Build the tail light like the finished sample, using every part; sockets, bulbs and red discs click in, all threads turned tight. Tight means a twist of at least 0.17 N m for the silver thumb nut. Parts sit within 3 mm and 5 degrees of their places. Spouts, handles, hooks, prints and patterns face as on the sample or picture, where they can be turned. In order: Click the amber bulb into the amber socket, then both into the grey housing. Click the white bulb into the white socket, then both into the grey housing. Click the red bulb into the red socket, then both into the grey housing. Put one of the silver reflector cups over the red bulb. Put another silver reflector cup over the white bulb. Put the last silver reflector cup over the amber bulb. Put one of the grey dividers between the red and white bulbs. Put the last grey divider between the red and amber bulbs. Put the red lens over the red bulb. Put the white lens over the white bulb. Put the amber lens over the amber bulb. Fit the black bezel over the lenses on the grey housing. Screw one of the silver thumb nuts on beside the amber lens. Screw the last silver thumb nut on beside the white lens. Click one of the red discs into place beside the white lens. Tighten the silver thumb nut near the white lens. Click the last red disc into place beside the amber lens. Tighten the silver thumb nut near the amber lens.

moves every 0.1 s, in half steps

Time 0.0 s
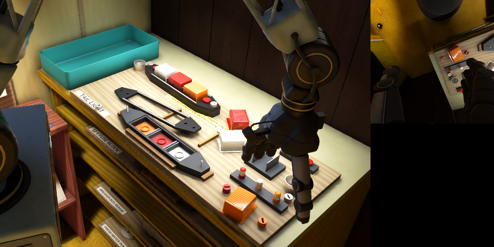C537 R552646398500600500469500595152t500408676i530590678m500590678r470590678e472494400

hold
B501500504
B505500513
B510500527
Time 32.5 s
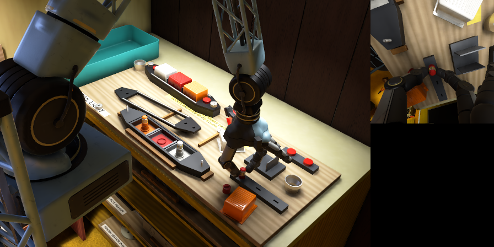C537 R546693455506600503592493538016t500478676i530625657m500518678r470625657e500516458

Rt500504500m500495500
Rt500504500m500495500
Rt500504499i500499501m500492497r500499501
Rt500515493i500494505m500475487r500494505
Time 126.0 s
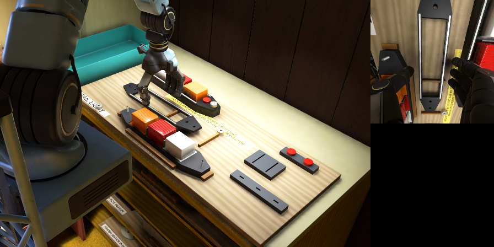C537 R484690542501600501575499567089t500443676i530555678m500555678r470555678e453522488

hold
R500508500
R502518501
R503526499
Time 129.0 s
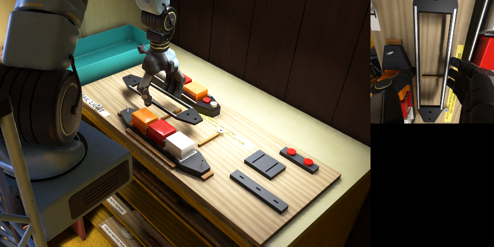C537 R484686537501600502575498567075t500450676i530548678m500548678r470548678e453520486

R508432410501500503500
R511466382501500503500
R512492370501500503500
R510502371501498503500
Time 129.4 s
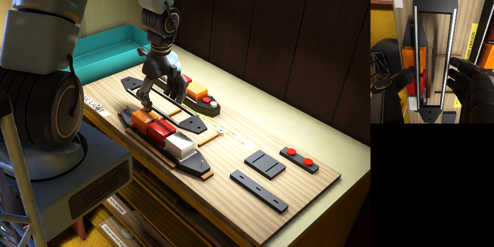C537 R486679513500600504574497567075t500450676i530548678m500548678r470548678e458506470

R509508385
R508510408499500502500
R505510439
R504506461499500502500
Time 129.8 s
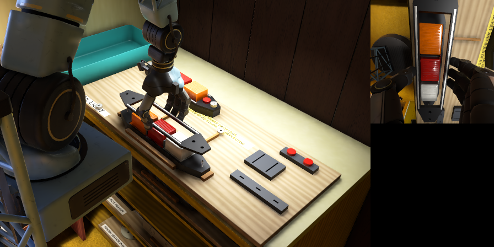C537 R488681496499600505574498567075t500450676i530548678m500548678r470548678e468502462

R502502482
hold
hold
hold
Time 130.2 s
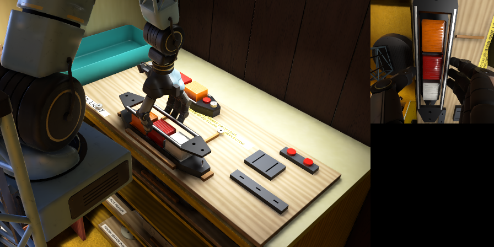C537 R488682494498600505574498567075t500450676i530548678m500548678r470548678e469502461

R500500500
R503504499499500502500
R503508499497500503500
R504510499497498503500
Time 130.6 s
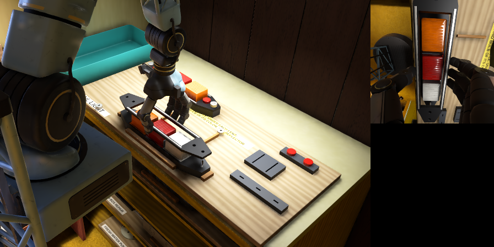C537 R488683494497600503574500567075t500450676i530548678m500548678r470548678e471503462

R502510501
R502508501
R500508500
R500508500
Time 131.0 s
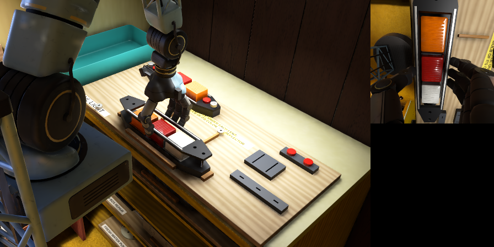C537 R488685494496600503573501568075t500450676i530548678m500548678r470548678e472505464

R500508500
R500508500
R502508501496500505500
R504508501491500510500
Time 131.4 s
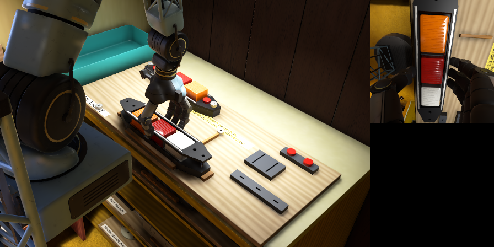C537 R489687494494600501573504568075t500450676i530548678m500548678r470548678e474507465

R506510502490500512500
R501510503493500508500
R498508499
R497504497
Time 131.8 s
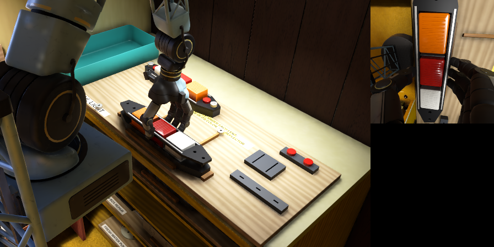C537 R489689495489599497573510568075t500450676i530548678m500548678r470548678e476510468

R497502497503500499500
R497504497506500494500
R499506497509500490500
R499508497509500490500
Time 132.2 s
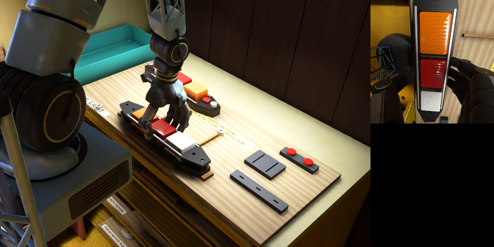C537 R488691494494600501573504568075t500450676i530548678m500548678r470548678e477510467

R501510498507500490500
R500510500
R498510499
R502510501
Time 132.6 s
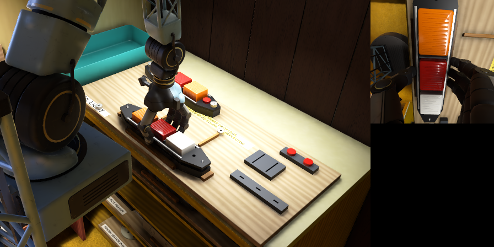C537 R488693494498600504573499568075t500450676i530548678m500548678r470548678e477511468

R503510499
R500508500
R498508499
R500506500
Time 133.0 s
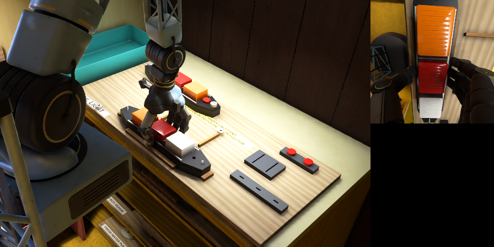C537 R488695494497600504573499568075t500450676i530548678m500548678r470548678e479512470

hold
R500500500
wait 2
R501502498i500494500m500492500r500494500
Rt500506502i500506502m500500502r500506502
Rt500487505i500529503m500514504r500529503
Rt500467503i500563488m500533502r500563487
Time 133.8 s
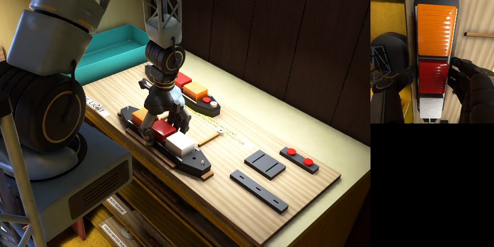C537 R488695494497600504573499568077t500450677i530552680m500550679r470552680e479513470

Rt500461498i500556485m500537498r500556485
Rt500470495i500543478r500537484
Rt500485497i500521485m500513497r500518488
Ri500512491r500513490
